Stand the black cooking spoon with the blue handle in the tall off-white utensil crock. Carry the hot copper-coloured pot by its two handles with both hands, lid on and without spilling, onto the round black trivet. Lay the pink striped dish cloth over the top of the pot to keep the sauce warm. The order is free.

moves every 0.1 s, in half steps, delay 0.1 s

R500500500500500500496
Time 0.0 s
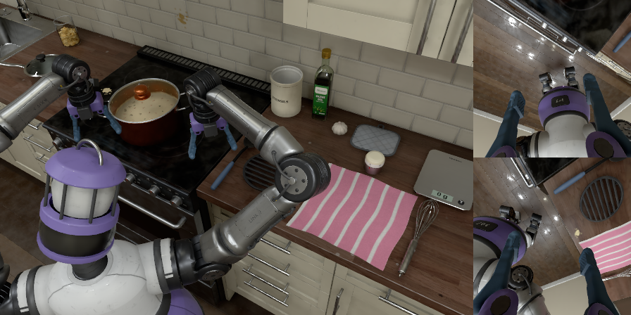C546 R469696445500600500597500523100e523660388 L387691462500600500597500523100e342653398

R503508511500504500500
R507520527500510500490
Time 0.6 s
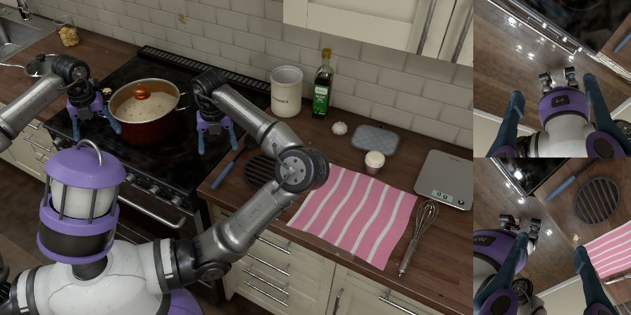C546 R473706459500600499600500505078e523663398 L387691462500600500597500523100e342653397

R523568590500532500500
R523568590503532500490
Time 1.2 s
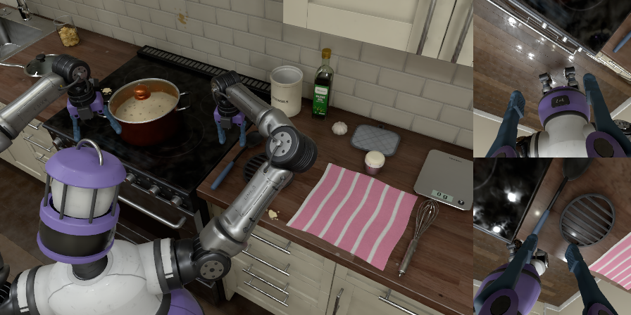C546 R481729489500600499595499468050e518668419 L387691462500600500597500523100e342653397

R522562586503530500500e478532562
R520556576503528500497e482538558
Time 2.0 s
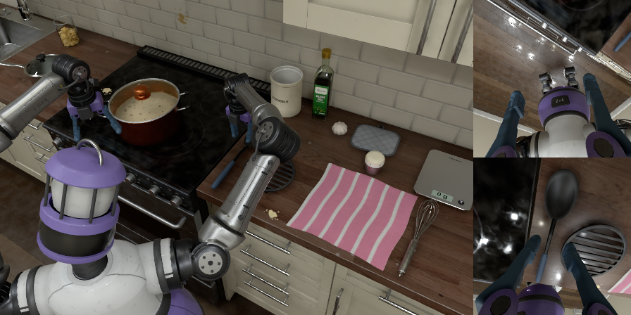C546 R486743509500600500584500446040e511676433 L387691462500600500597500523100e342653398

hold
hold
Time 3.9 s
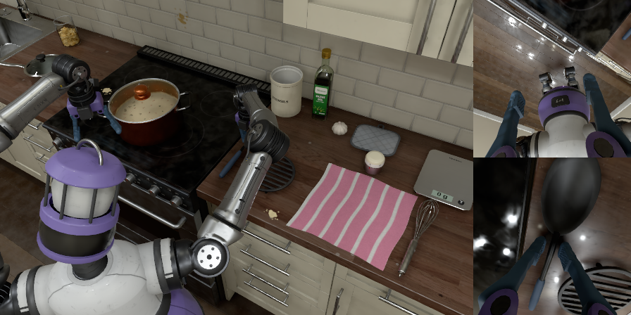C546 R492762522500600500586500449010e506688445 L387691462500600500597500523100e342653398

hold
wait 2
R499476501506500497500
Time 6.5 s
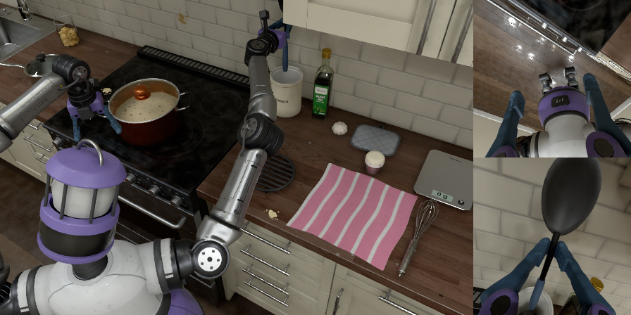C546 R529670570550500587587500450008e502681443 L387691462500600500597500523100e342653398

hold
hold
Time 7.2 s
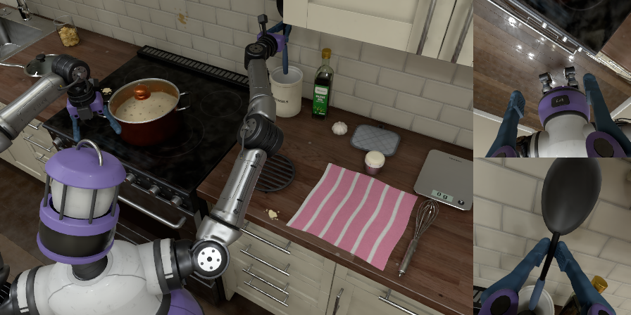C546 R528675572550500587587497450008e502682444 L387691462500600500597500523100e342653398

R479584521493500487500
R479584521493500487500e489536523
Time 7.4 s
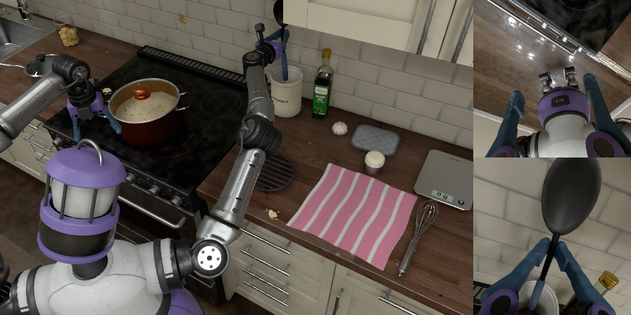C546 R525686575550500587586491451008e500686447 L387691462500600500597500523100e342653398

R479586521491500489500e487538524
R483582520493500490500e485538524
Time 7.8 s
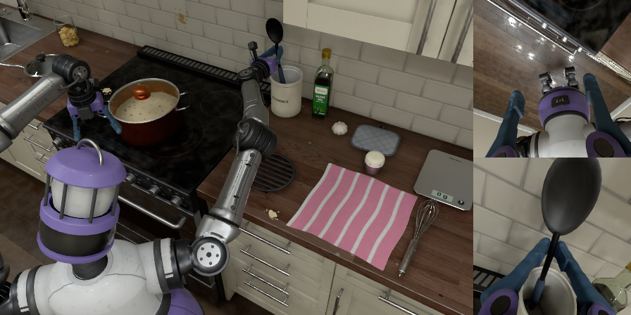C546 R521704579550500587585481451008e497694452 L387691462500600500597500523100e342653398

R496538501499500499500
R499530501
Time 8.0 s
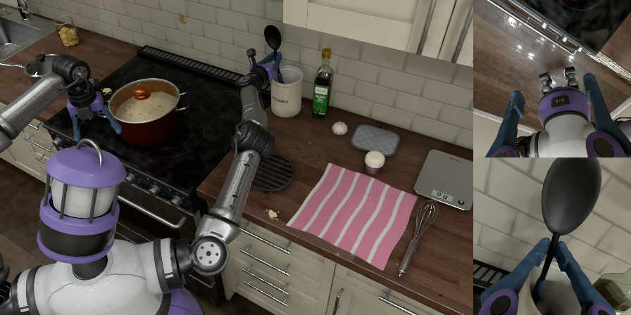C546 R520710579550500587585480451008e497696453 L387691462500600500597500523100e342653398

R500516500
hold
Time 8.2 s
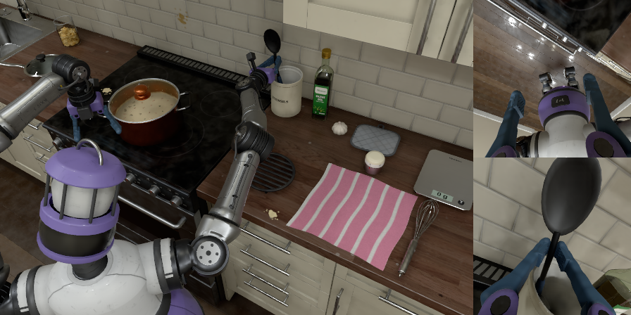C546 R520712580550500587585480451008e496697453 L387691462500600500597500523100e342653398

hold
hold
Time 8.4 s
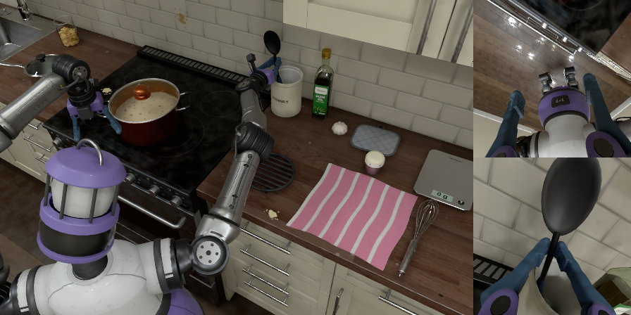C546 R520713579550500587585480451008e497697453 L387691462500600500597500523100e342653398

R500500500500500500540
R500500500500500500540
R500500500500500500540
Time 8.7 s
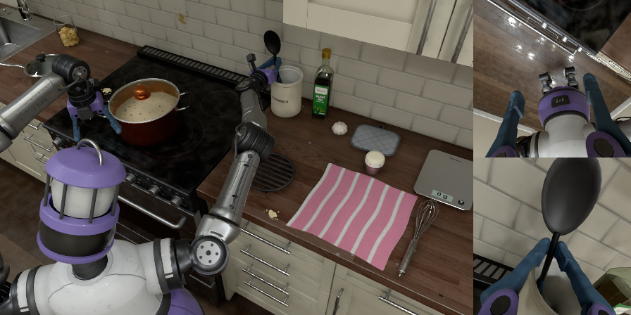C546 R520713579550500587585480451012e497697453 L387691462500600500597500523100e342653398

R500500500500500500540
R500500500500500500534
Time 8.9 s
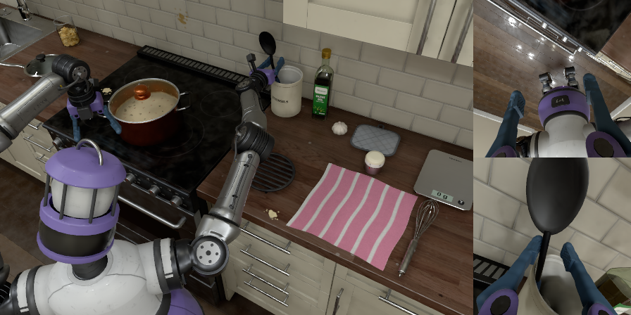C546 R520712579550500587585480451046e497697453 L387691462500600500597500523100e342653398

hold
hold
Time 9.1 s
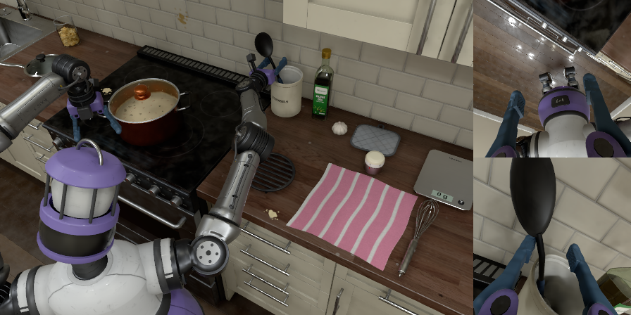C546 R520713579550500587585480451077e497697453 L387691462500600500597500523100e342653398

hold
R500500497
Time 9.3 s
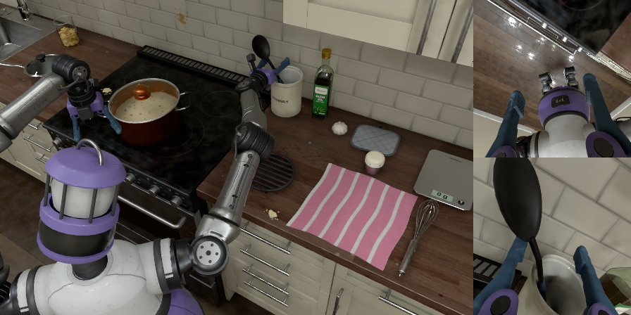C546 R520713579550500587585480451080e497697453 L387691462500600500597500523100e342653398

R490500482
R478500462
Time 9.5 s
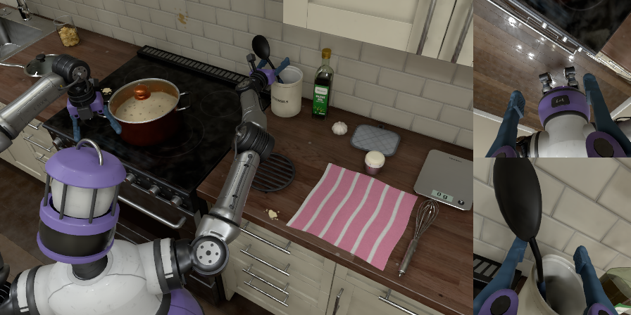C546 R520713579550500587585480451080e497697453 L387691462500600500597500523100e342653398

R464498439
R456498425e546456456
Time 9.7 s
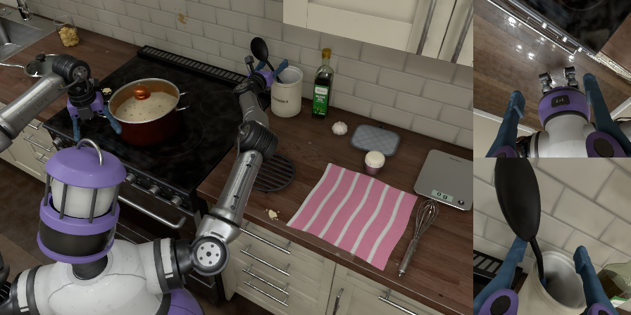C546 R517713574550500587585480451080e502690448 L387691462500600500597500523100e342653398

R454500421
R457500427
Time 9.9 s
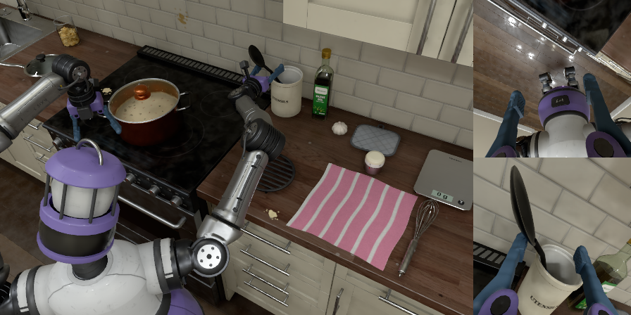C546 R513712567550500587585480451080e505688445 L387691462500600500597500523100e342653398

R467500442
R478500462
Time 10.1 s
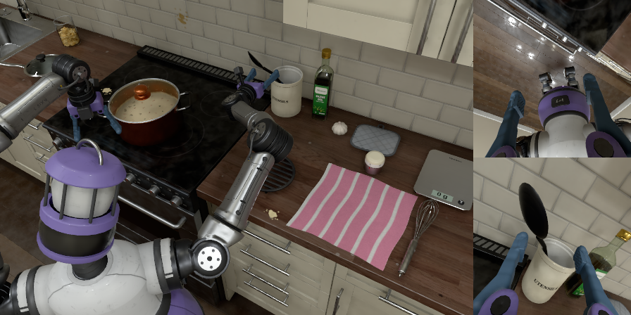C546 R508712559549500587585480452080e509684441 L387691462500600500597500523100e342653398

R490502482
R497502494
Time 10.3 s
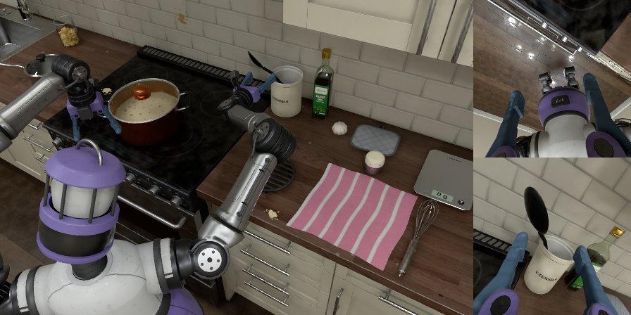C546 R505712554549500587585480452080e510682439 L387691462500600500597500523100e342653398

hold
hold
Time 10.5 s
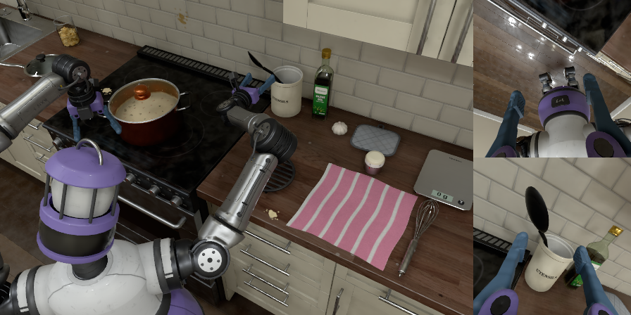C546 R505713553550500587585480451080e510682439 L387691462500600500597500523100e342653398

R489504500497494509500 L490510516506498491497
R476512499495488520495 L480524534511494483491
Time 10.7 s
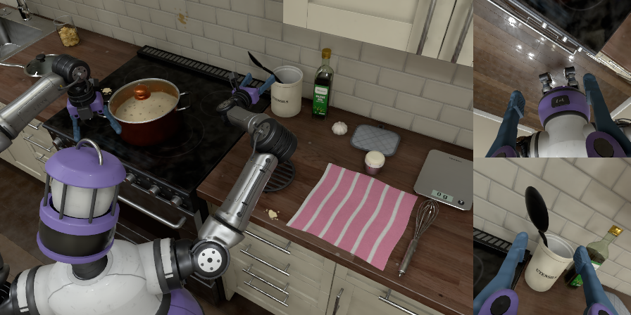C546 R505713553548502588586482453080e511682438 L386692463502600502597497523100e340653398

R462518496493482533500 L467536554518490473500
R453524493490476544491 L460544570524486464484e418512501
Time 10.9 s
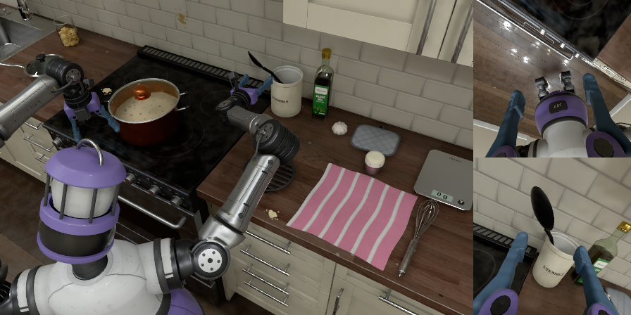C546 R501715553542510590591491459075e513682437 L383696469512599509596486526091e333654398

R446526492489472551500 L454552581528484460500e408520502
R441526492489470554496 L450554585531484457493e402532505
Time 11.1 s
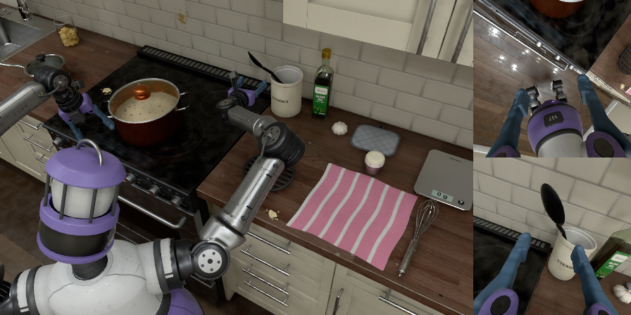C546 R495718552529521593595507469071e517683434 L378702478525595519591470530083e323656398

R438526492489470554500 L447556588531484454500e401544509
R438528492488470552496 L446556590531484454492e405556514
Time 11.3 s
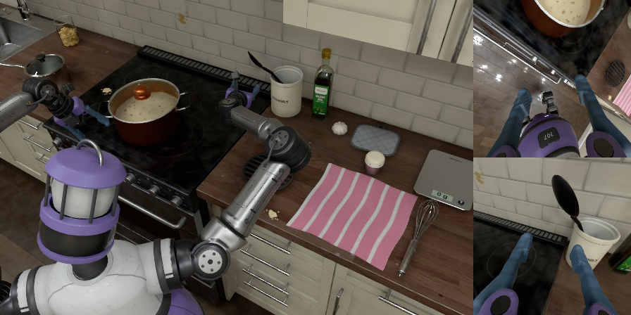C546 R488721551514529595594526479067e521686432 L372708487539586532582452530076e312661399

R439526491488470555500 L447554591531484454500e412568518
R439528491488468555496 L446554590531482454493
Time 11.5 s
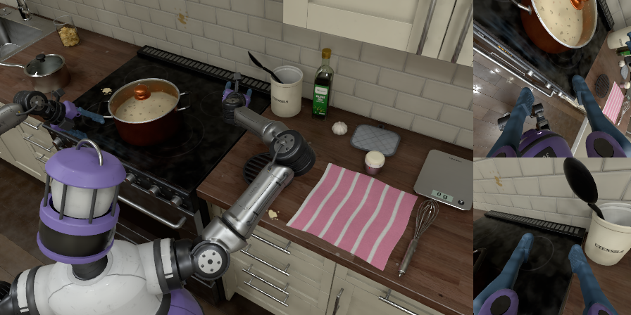C546 R481724550496535594589544487063e523688431 L366714497551574544571435528068e303668401

R439526491488468555500 L446554590531482454500
R438526489488470555496 L446554590532484456493
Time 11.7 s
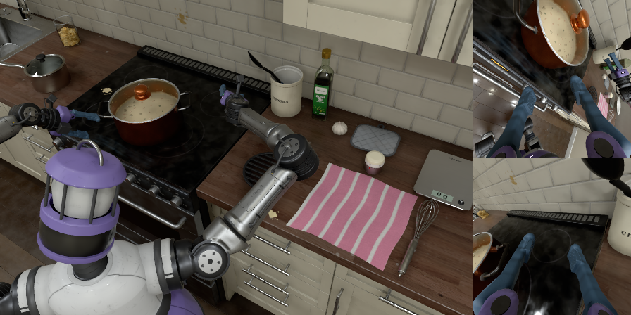C546 R474726549478536591579561495059e525690430 L360719506559560555557421525061e294679404

R436526488489470554500 L446554590532484456500
R438524489489468554496 L444552588531482454494
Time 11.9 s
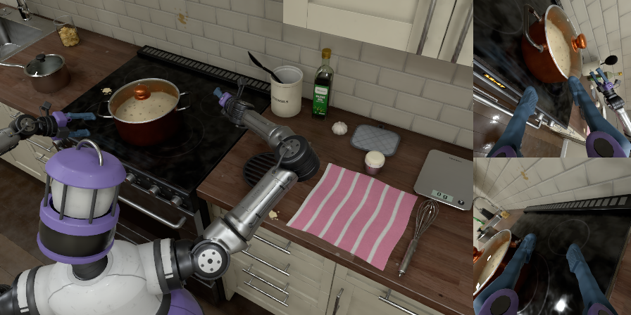C546 R467729547461534586565576500055e524691431 L355725516564542564542411517054e288694407

R441522489489468554500 L447546580528484460500
R442518488489470554496e475488514 L451540570525486466500e500664520
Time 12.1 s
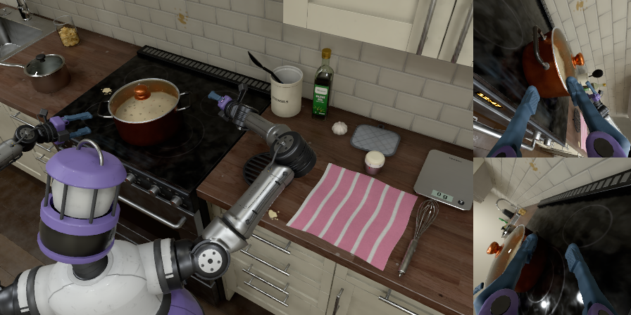C546 R462731547448529580552585502051e522689432 L350729523565529570530405512048e286703409

R446520486489472548500 L464532551518488473500e513638513
R453518490492474542500 L475524534513492482500e518594507
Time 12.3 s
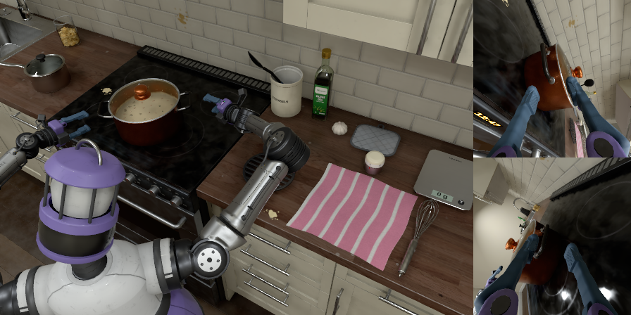C546 R455734545433519571530595503047e517689437 L344734531564514576516401504048e286727412

R463512492493482533500 L486510517507496490500e513548504
R476506493496488521500 L497502506503498497497
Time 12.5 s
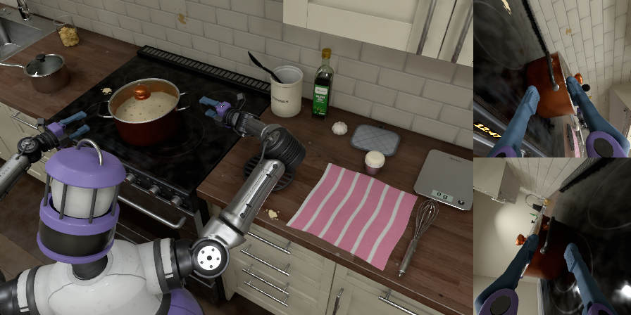C546 R450735544425512566517599501047e516693440 L343736533563509577512401502048e288732412

R490502496499494510500
hold
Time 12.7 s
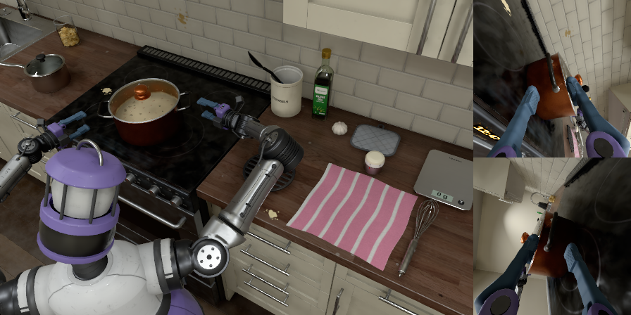C546 R449736544423509564513599501047e515694441 L343735533563509577513401501045e288733413

L500502500
R500500500500500500500
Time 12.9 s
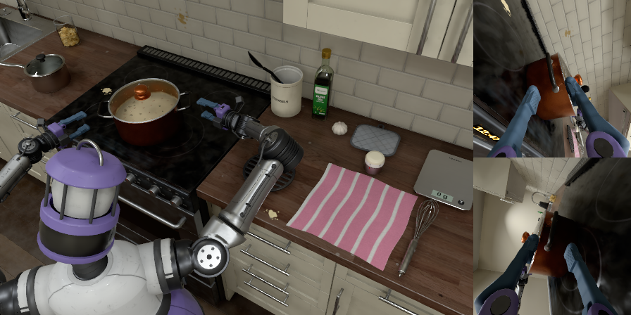C546 R449736544423509563513599501047e515694441 L343736533563509577513401501045e288733413

hold
hold
R487500510 L510500513
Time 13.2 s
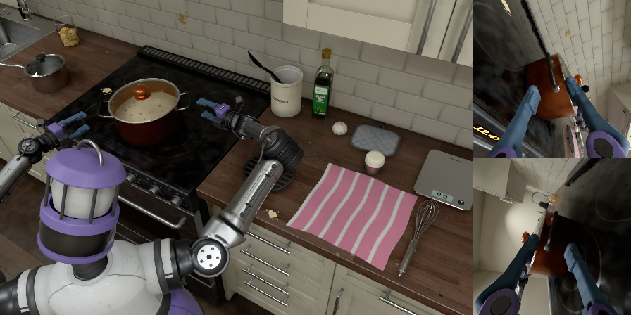C546 R449736544423509563512599501047e515694441 L343736533563509577513401501045e288733413

R475502520 L520502525e533512524
R468506527 L529504534e546518531
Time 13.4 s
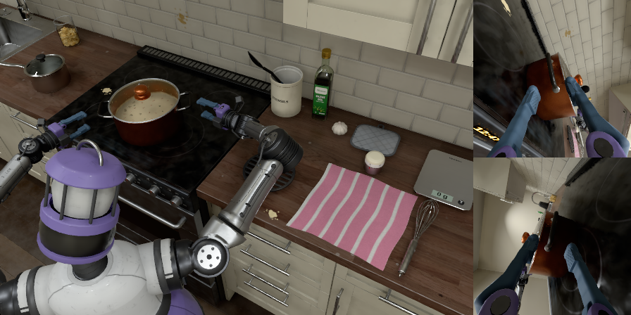C546 R448735544423509563512599501047e514694442 L343736534563509577513401501045e289733414

R466506529 L529508537e551516531
R463504529 L529504537e555512532
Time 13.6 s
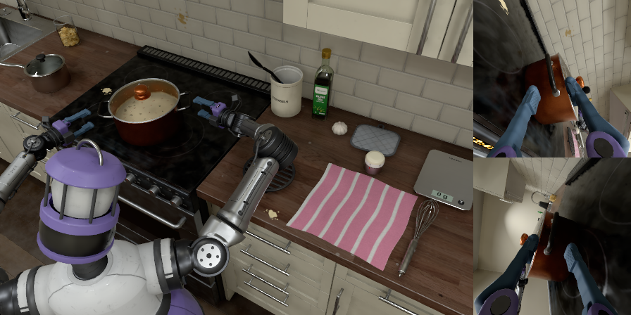C546 R444736548423509563513599501047e509695446 L347736539563509577513401501045e297736419

R465504527501502501500 L527504535500502500500e558508529
R471504524 L524504529
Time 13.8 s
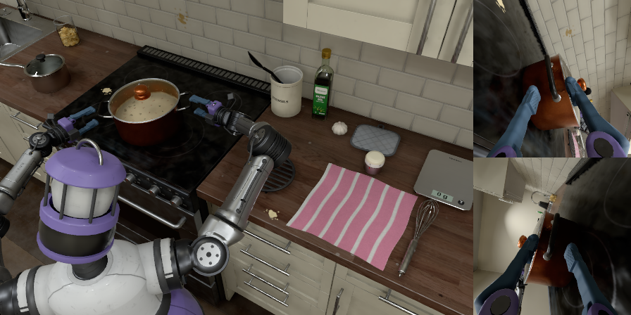C546 R440737551423509563512599501047e505696449 L350737543563509577512401501045e304737422

R479504519 L519502524
R487498510 L510500513
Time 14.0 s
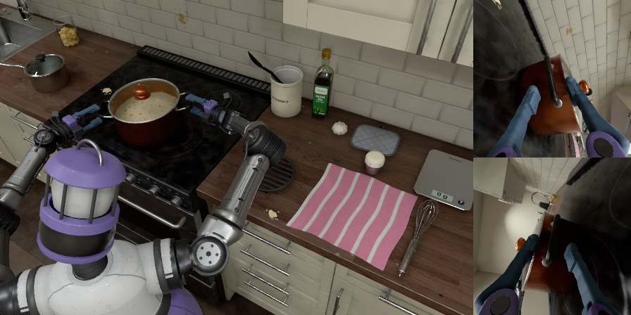C546 R437737553424508564512599501047e503697450 L352737545564509577513401501045e306737423

L504500504
hold
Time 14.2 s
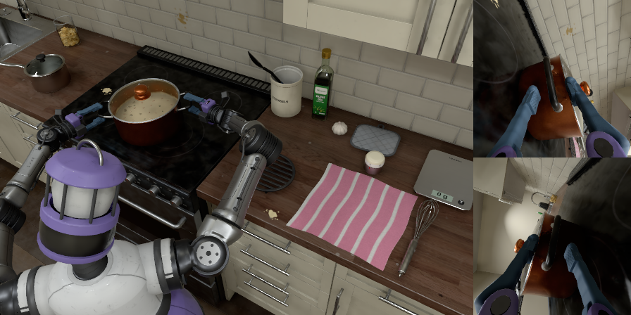C546 R436737554424508564512599502047e502698451 L354737547564509577513401501045e309736425

R500500500500500500460 L500500500500500500460
R500500500500500500460 L500500500500500500460
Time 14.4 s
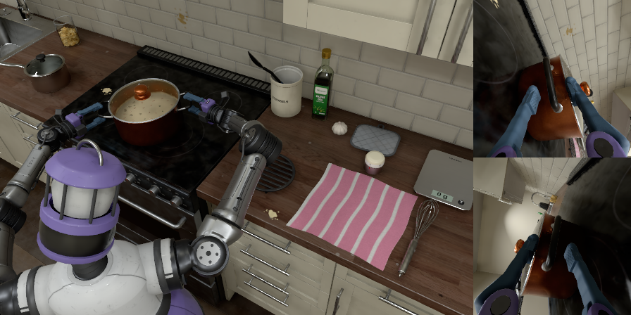C546 R436737554424508564512599502047e502698451 L354737547564509577513401501045e309736425

R500500500499500499460 L500500500500500500460
hold
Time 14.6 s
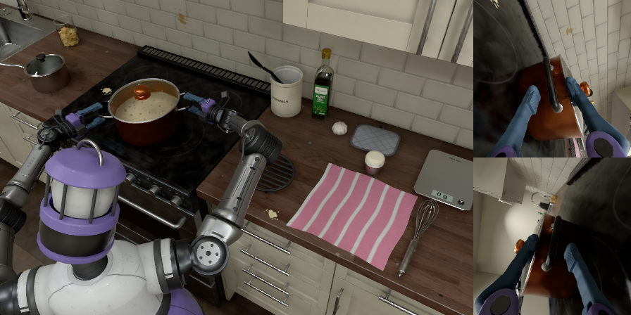C546 R436737554424508564512599501041e502698451 L354737547564509577513401501039e309736425

R500500500500500500470 L500500500500500500471
hold
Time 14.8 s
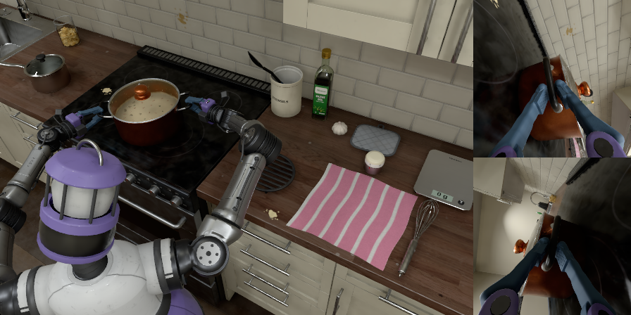C546 R436737554424509564513599501011e501697451 L354737547564509577513401501011e309736425

hold
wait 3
R500482500 L500482500
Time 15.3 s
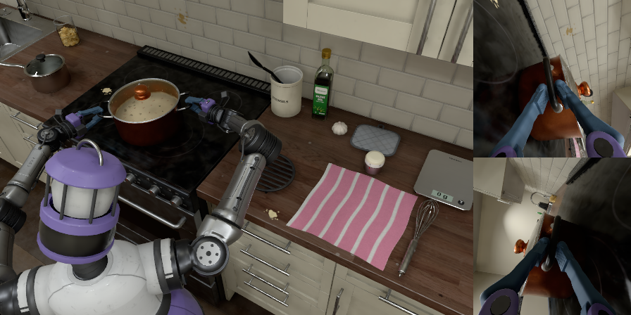C546 R436737554424509564512599501011e501697451 L354737547564509577513401501011e309736425

R501464499 L500464500
R503440497 L503442497
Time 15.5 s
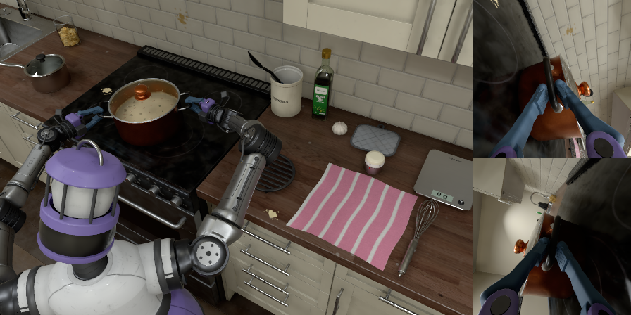C546 R436737555424510564513599500011e501696450 L354737547564510576513401502011e309735425

R511418489 L510418490
R531410469507502504500 L529412473
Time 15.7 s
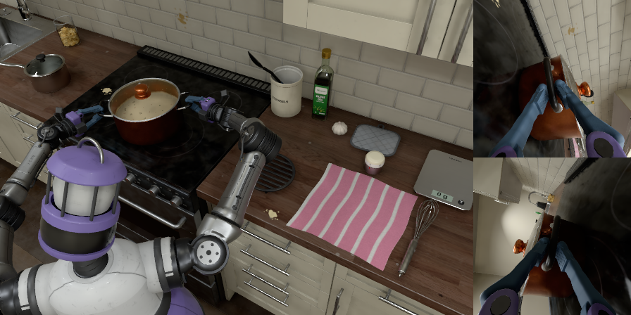C546 R436736555424512564514599498011e501694450 L354736548564511576513401504011e309733425

R555418450509504503500 L553420457507502499500
R572444441507504501500 L570448451507506499500
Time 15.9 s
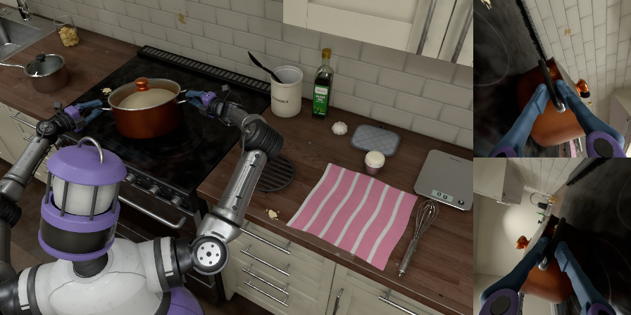C546 R439729553424511564513599498013e504690447 L356728547564511576512401504013e307729425

R579460440509504503500 L577462450507506499500
R580472436507504501500 L579470448508506500500
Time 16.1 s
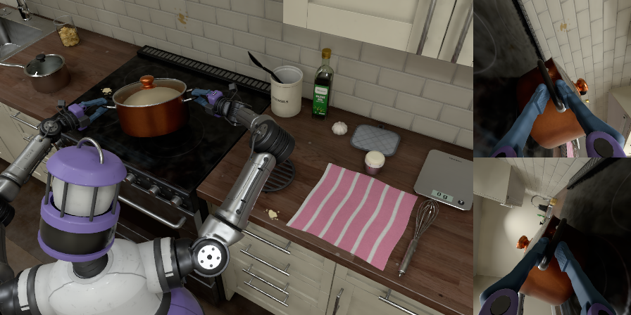C546 R446724548426511566513599498012e511686440 L364725542565511575512401504012e304727424

R580470433 L579468446508506500500
R580470433508502500500 L577470447508506500500
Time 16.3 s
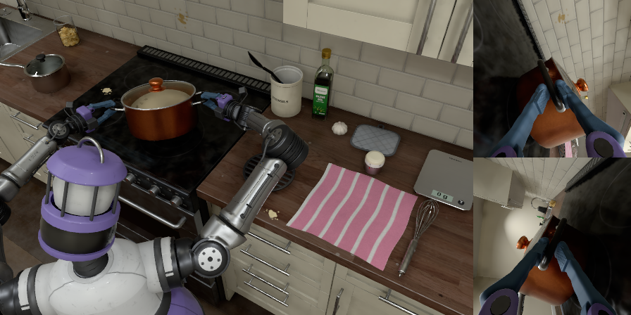C546 R458724540427511568513599497012e523685429 L376724537567511574513401504012e302722423

R579474434507504501500 L577474447507506499500
R579476437509504503500 L576476448507506499500
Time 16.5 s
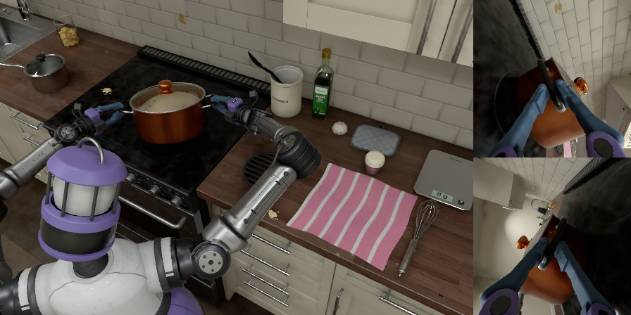C546 R467723533428512569513599497012e529685421 L385724531568511572513401504012e303717424

R577478436507504501500 L576474448508506500500
R576478434507504501500 L576474451510506499500
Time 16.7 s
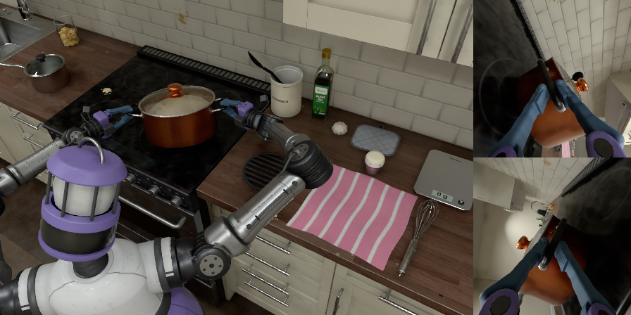C546 R474724529429511570513599497012e532686417 L391724528569512571513401504012e304714424

R576478434508504500500 L576474451
R577480436508502500500 L577476450507504499500e538456507
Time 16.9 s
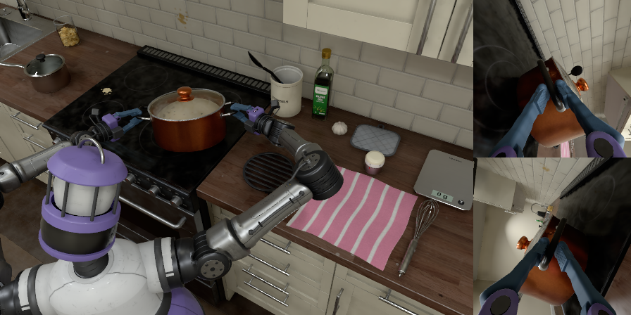C546 R485724520431511572512599497012e538686405 L402724522571511570513401503012e310704425

R577480436508502500500 L577476450507506499500e541464507
R576480437507504499500 L576478451507506499500
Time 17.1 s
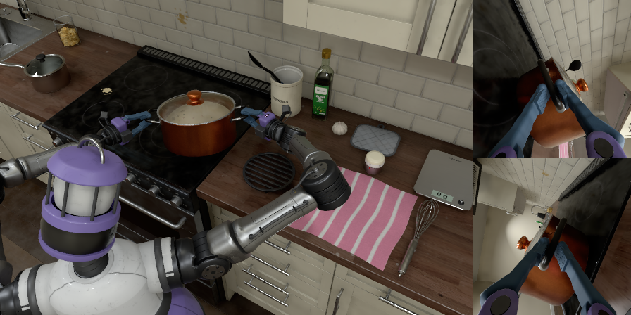C546 R492724516432511573512599497012e539686401 L409724518571511569513401503012e312702425

R576480437507504499500 L575478450507506499500
R576480437507504499500 L577478450510506499500
